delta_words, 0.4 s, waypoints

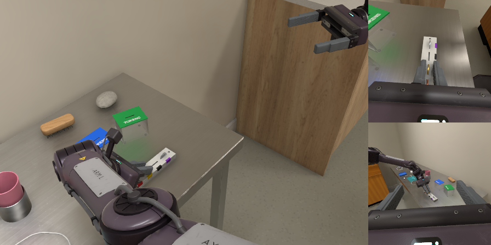R 267 423 766, -96 7 -27, -27 -1 96, 110. L -105 712 629, 53 59 61, 76 0 -65, 14. Camera 1597, -1 67 75, 100 1 0

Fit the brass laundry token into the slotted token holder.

R left 1 down 15 tipaway 0 L up 2 tipaway 0
